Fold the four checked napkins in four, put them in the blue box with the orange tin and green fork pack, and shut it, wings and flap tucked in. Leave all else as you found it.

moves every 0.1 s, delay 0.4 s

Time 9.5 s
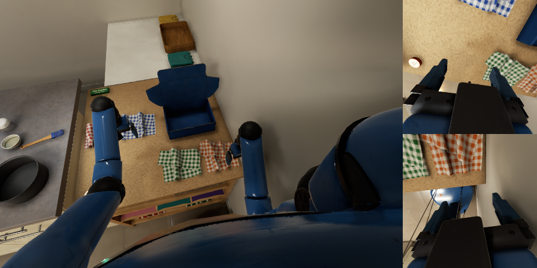C558 R544685336500600500595500531094e549649259 L412680360500600500595500531094e432630284 E482558

hold
E510497
E534488
E568477
E599466
E618460
E619459
E604465
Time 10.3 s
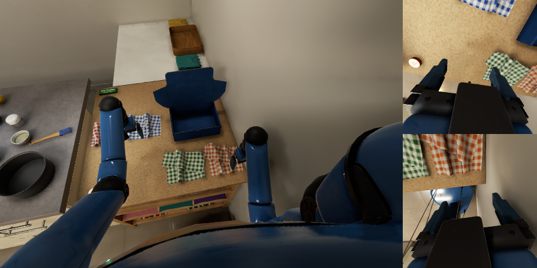C555 R557686329500600500598500519094e552650252 L428681370500600500598500519094e439631291 E489556

E573475
hold
hold
hold
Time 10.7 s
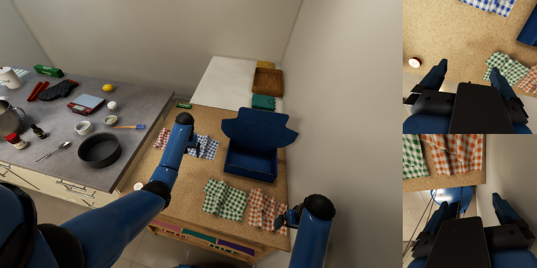C546 R596689287500600500595500469094e555653222 L503684385500600500595500469094e474634311 E518546

hold
hold
hold
hold
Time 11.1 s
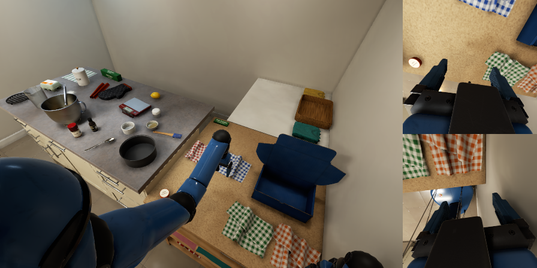C543 R602690273500600500590500456094e553654215 L524685383500600500590500456094e486635314 E526543

R499500501500498500500 L500500498500502500500
R497501503500496500500 L500501495500504500500
R495502505500493500500 L501503491500507500500
R493502506500491500495 L501504487500510500495
R492502508500489500500 L501504484500513500500
R491503509500487500493 L501504484500515500493
R490504510500486500500 L501505483500515500500
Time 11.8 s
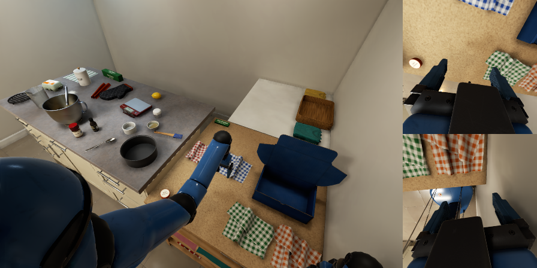C543 R601690274500600500592500460094e553654214 L524685382500600500588500452094e485636312 E526543

R491503510500486500497 L502505482500515500500
R491503510501486500500 L502505482500515500497
R490503510501486500500 L501505483500515500495
R490504509500487501500 L501505483500515500500
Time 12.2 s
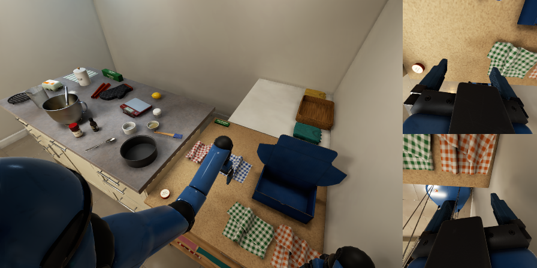C543 R598691278500600500597500477087e554654215 L525687375500600500576500435090e484640306 E526543

R491503509500487501495 L501506482500515500500
R491503509500486500500 L501505482500514500500
R490504510500486500500 L502505483500514500495
R490504510500487500500 L502505483499515500500
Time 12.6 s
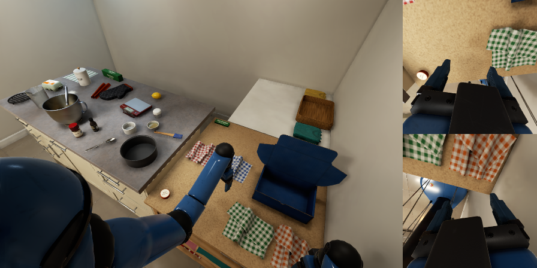C543 R594693282500600500600500499084e554654216 L526689367500600500559500419082e482644300 E526543

R491503510500487500496 L501505483499515500500
R491503510500486500500 L501505482500515500500
R490503510501486500497 L502505482500515500495
R490503509500487500500 L502505483500515500500
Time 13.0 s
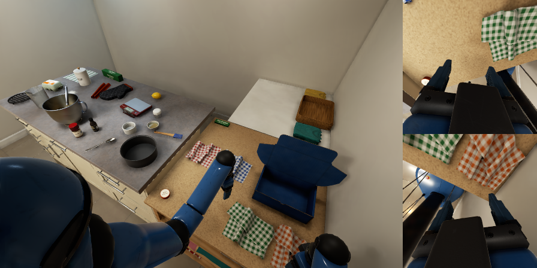C543 R589695287500600500598500520079e555654217 L526692359500600500539500408077e480646294 E526543

R490503509500487500500 L501505483500515500500
R491503510500486501500 L501505483500515500500
R491504510500486501495 L501506482500514500495
R490504510501487500500 L502505482500514500500
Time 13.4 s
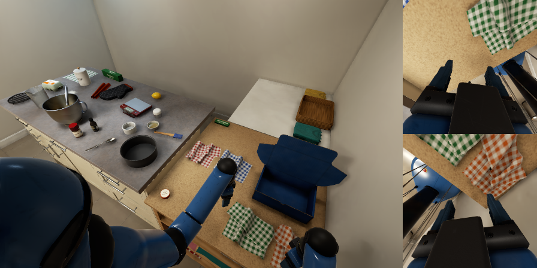C543 R585696291500600500592500540072e556654219 L527694351500600500516500401072e478649289 E526543

R490503509501487500500 L501505483500515500500
R491503509500486500500 L501505483500515500500
R491503510500486500496 L501505482500515500496
R490503510500487500500 L502505483500515500500
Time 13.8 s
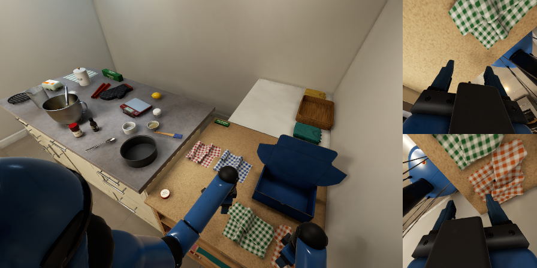C543 R581698295500600500581500559067e557654221 L528697343500600500494500400067e475650283 E526543

R490503510500487500500 L502505483499515500500
R492503508500488500500 L501505485499513500500
R493503507500490500497 L501504487500511500497
R495502506500492500500 L501502490500508500500
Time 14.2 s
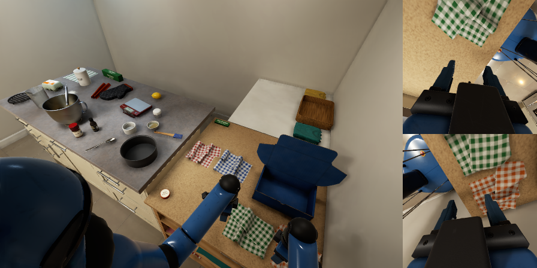C543 R577700300500600500567500574063e557654224 L528699336500600501470501404063e472652279 E526543

R496501503500495501500 L501501493500505500500
R498500501 L500501497500503500500
R500500500500499500500
hold
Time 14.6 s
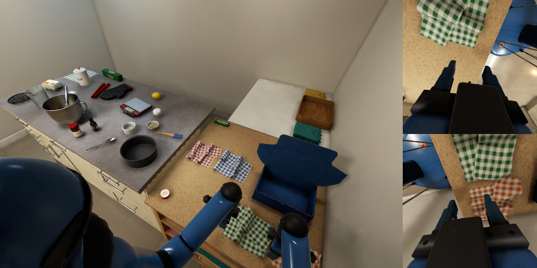C543 R573701303500600500553500585060e557653226 L529701330500600500453500412060e470652276 E526543

hold
R500499500 E498502
E482513
E456530
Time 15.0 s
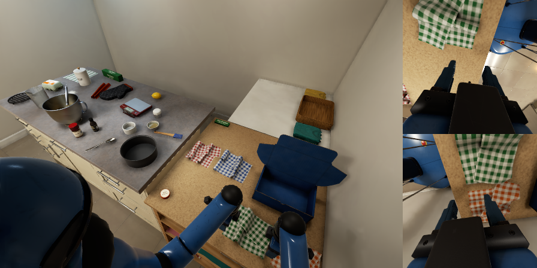C543 R573701304500600499550501587060e557653227 L529701328500600500449500414060e470653275 E526543

E434546
E430549
E448536
hold
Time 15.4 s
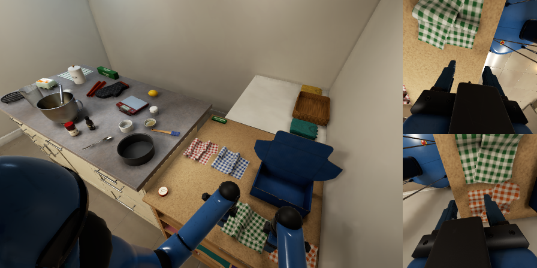C546 R567700310500600500544500590060e557652231 L522700331500600500456500410060e467652274 E522546

hold
hold
hold
hold
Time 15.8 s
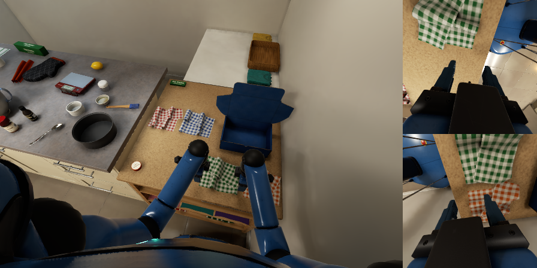C555 R546697326500600499520500598060e556649248 L496697336500600500479500402060e458649267 E508556

hold
R499504500501500500497 L501504500500500500497
R497508500 L503508500
R496514501500501500500 L504513501
R495519501500501500485 L505519502
R494524502 L506524502500501500483
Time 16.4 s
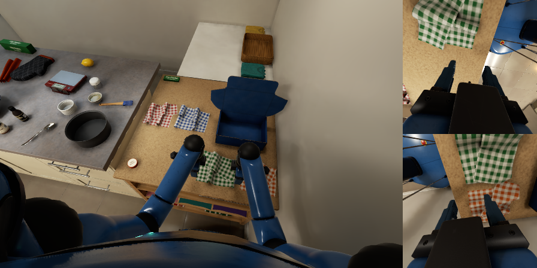C556 R545697327500600500519500598060e556649249 L495697336500600500481500402060e457649266 E507556

R494527502500501500491 L506527502500501499476
R495528501 L505528502
R497528500501501500492 L504528502501500500493
R498528501 L502528501
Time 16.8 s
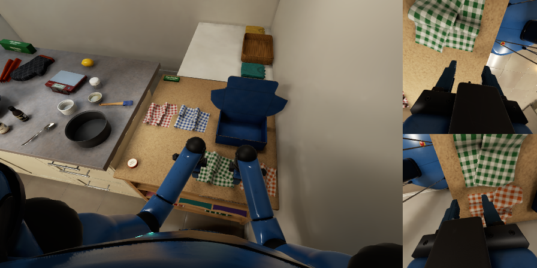C556 R543705328500600500520500598043e555649249 L497705336500600500481500402050e458648267 E507556

R498527500 L501527500500501500500
R499525500 L501525500
R500521500 L500521500
R500515500 L500515500
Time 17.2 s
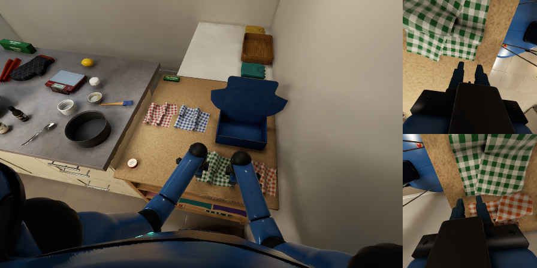C556 R541717328500600500521500598026e555649250 L499717337500600500480500402026e459648269 E507556

R500510500 L500510500
R500505500
hold
hold
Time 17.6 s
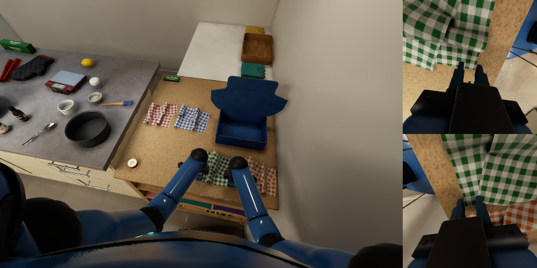C556 R541728328500600501521499598026e554649252 L499728337500600500479500402026e461647271 E507556

hold
R500501500 L500501500
R500503500 L500503500
R500505500 L500503500
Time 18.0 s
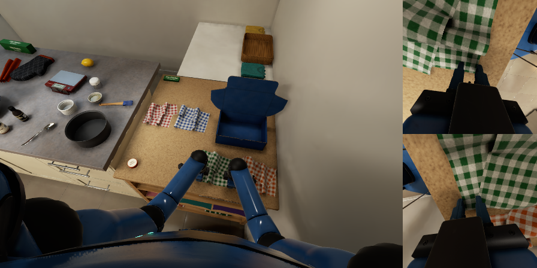C556 R541730328500600501521499598026e554649253 L499730337500600500479500402026e461647272 E507556

L500502500
L500501500
R500500500 L500501499
R500501500
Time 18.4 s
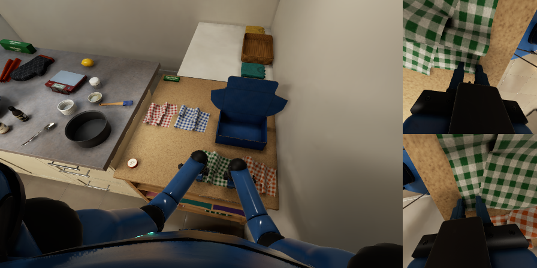C556 R541731328500600501521499598026e554649253 L499731337500600500479500402026e461647272 E507556

R500502500 L500501500
R500503500 L500501500
L500501500
R500502500 L500502501
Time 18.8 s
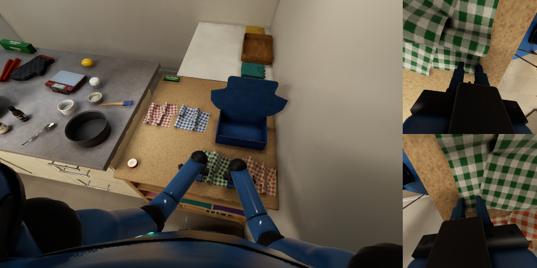C556 R541732328500600501521499598026e554649253 L499731337500600500479500402026e461647272 E507556

L500502501
hold
hold
hold
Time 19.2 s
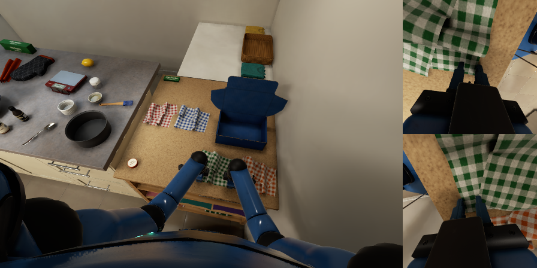C556 R541732329501600501521499598026e554649254 L499732337500600500479500402026e461647273 E507556

R500502500499500501496 L500502501500500500496
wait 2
R500502500500500500500
R500502499500500500497
R500503499 L500502500500500500497
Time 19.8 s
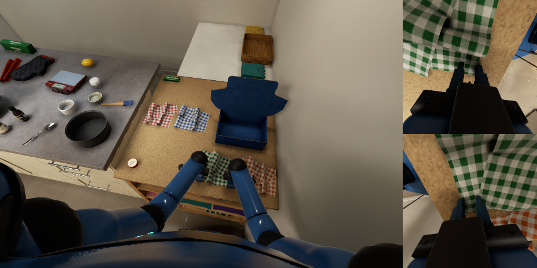C556 R541732329500600500521500598026e554649254 L499732338500600500479500402026e461647273 E507556

hold
hold
R500502499499500500497 L500502500500500500497
hold
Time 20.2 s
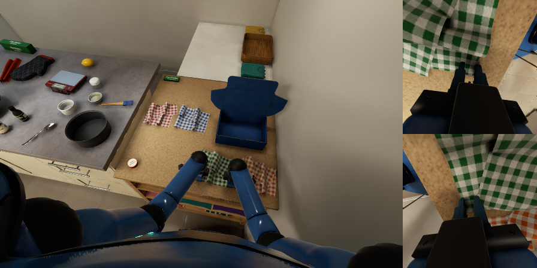C556 R541732329500600501521499598019e554649254 L499732338500600500479500402019e461647273 E507556

R500503500
hold
R500502499500500501496 L500503500500500500496
hold
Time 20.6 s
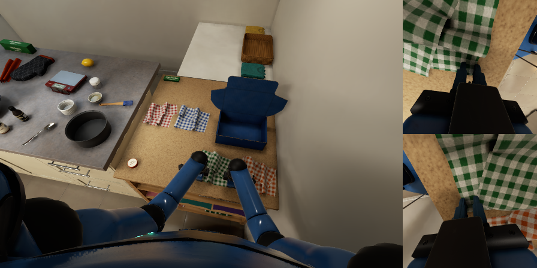C556 R541732329500600501521499598017e554649254 L500732338500600500479500402017e461647273 E507556

hold
L499502500
R500502499499500500497 L499502500500500500496
R500503499499500500497
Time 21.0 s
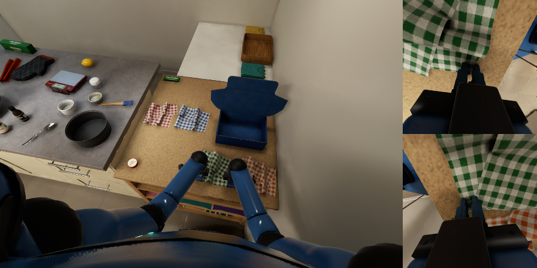C556 R541732329500600501521499598013e554649254 L500732338500600500479500402014e461647273 E507556

R500502499500500500497 L500502500500500500497
hold
L500503500
hold
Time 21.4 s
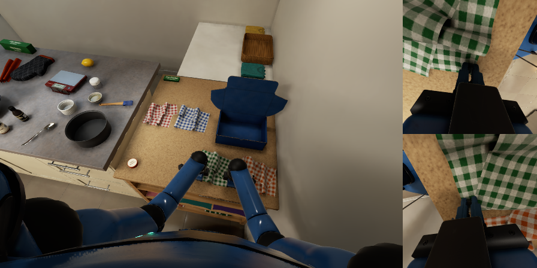C556 R540732329500600501521499598010e554649254 L499732338500600500479500402010e461647273 E507556

R500503499499500500495 L500502500
hold
R500502499 L500502500500500500495
hold
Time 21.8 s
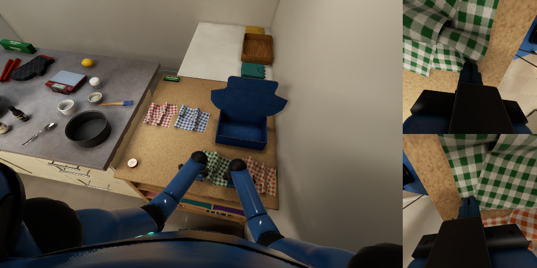C556 R541732329500600501521499598004e554649253 L499732338500600500479500402005e461647273 E507556

L500503500
hold
L500502500
hold
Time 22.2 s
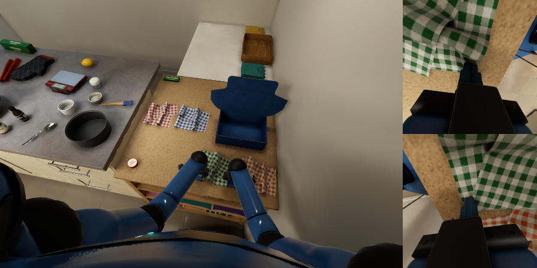C556 R540732329500600501521499598000e554649254 L499732338500600500479500402003e461647273 E507556

hold
R500503499
hold
L500503500
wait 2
R500500500
R500499500
R501496500
R500493500500501501515
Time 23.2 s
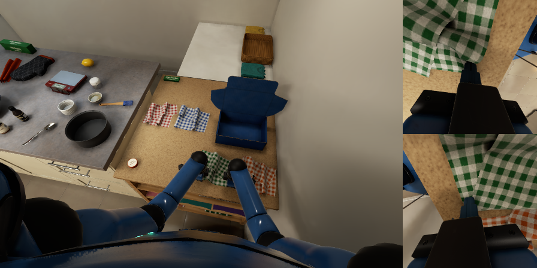C556 R540732329500600501521499598000e554649254 L499732338500600500479500402001e461647273 E507556

R499491499
R498490498500500500526
R497491498
R496492498500500500521
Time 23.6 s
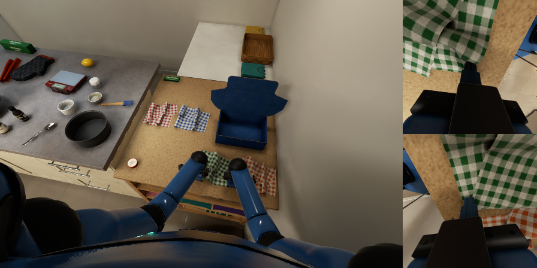C556 R540730329500600501522499598000e555649253 L499732338500600500479500402001e461647273 E507556

R496494498
R497497499
R499499500
hold
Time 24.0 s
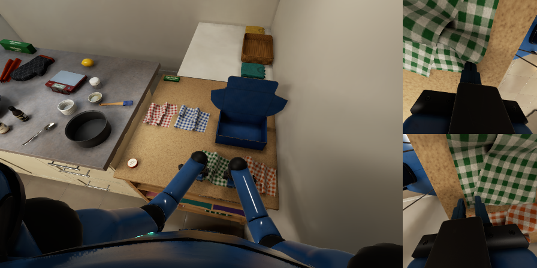C556 R539726328500600501522499598030e555649251 L499732338500600500479500402001e461647273 E507556

hold
R501500502499500500497
R502500504
R504501507
R505502510
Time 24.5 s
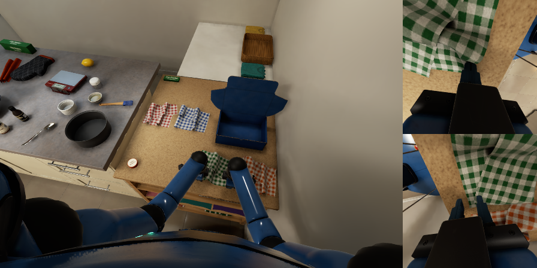C556 R538725327500600501522499598030e555649250 L499732338500600500479500402001e461647273 E507556

R504503510500499500483
R503503508499499500480
R503504506
R502506504
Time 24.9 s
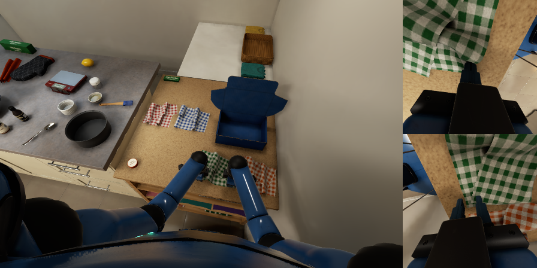C556 R540725330500600500522500598027e554649253 L499732338500600500479500402001e461647273 E507556

R500508502
R500508501
R500507501
R500505501
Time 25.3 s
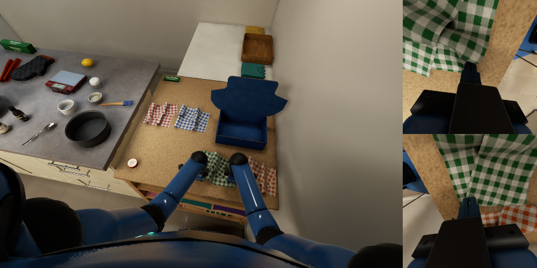C556 R541727332500600499521501598004e554648257 L499732338500600500479500402001e461647273 E507556

hold
hold
hold
R500501500
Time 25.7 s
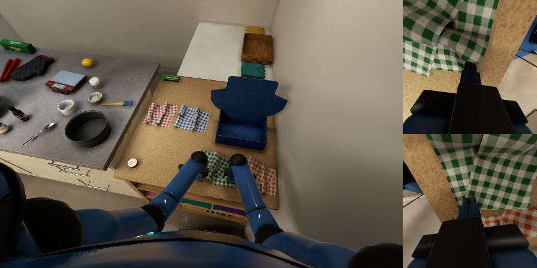C556 R541730333500600499521501598004e554648258 L499732338500600500479500402001e461647273 E507556

R500503500
hold
hold
R500501501
hold
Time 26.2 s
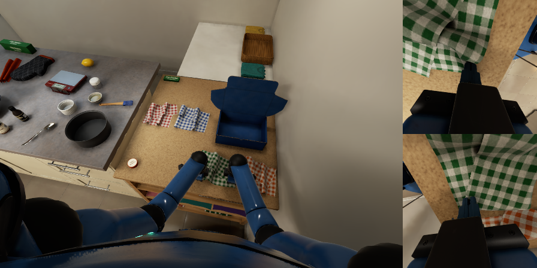C556 R541731333500600499521501598004e554648258 L499732338500600500479500402001e461647273 E507556

R501501500
hold
R500500502
R501500506
R502501509
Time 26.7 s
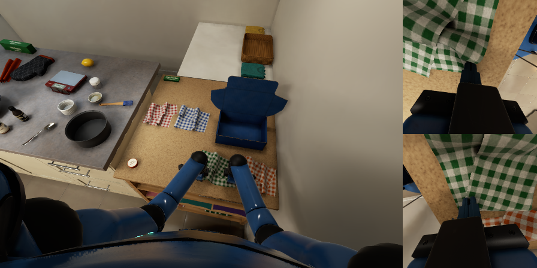C556 R541731333500600499521501598004e554648258 L499732338500600500479500402001e461647273 E507556

R502501510
R502501509
R502501509
R502501510
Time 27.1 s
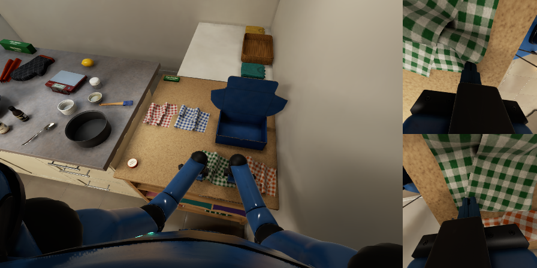C556 R542732334500600499521501598004e554647261 L499732338500600500479500402001e461647273 E507556

R502501510
R502501510
R502501510
R502501507
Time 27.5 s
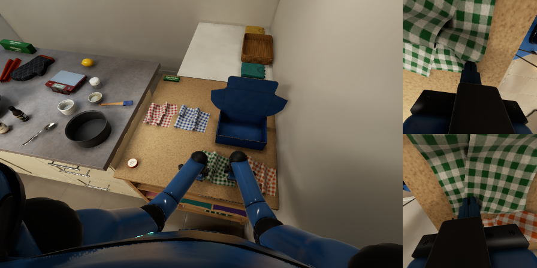C556 R542732338500600499521501598004e553646265 L499732338500600500479500402001e461647273 E507556

hold
hold
hold
R500498501
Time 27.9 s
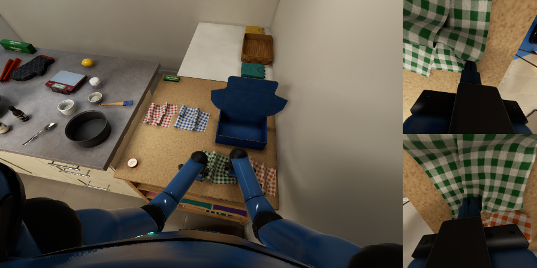C556 R543732342500600499521501598004e553645269 L500732338500600500479500402001e461647273 E507556

R500496501500500499504
R500494500
R500492499501500500510
R499491496
R499492491500500500512
